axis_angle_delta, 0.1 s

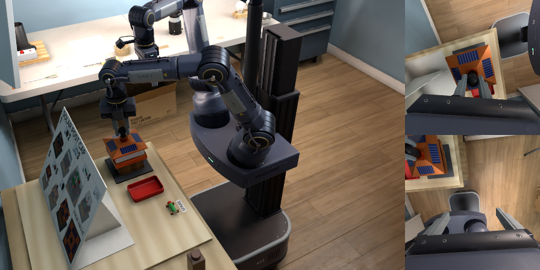R 329 -147 265, 0 0 -100, 0 -100 0, 110. L 497 12 175, 0 0 -100, -94 35 0, 25. Base. Camera 731 1054 978, -36 -69 -62, -88 47 -1

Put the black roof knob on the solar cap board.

right position: 0.0 0.0 0.0; rotation: -0.43 0.90 -0.05 0.1
left position: 0.0 0.0 0.2; rotation: 0.00 0.00 1.00 27.1; gripper: 1.9
base: 0.0 0.0 0.0
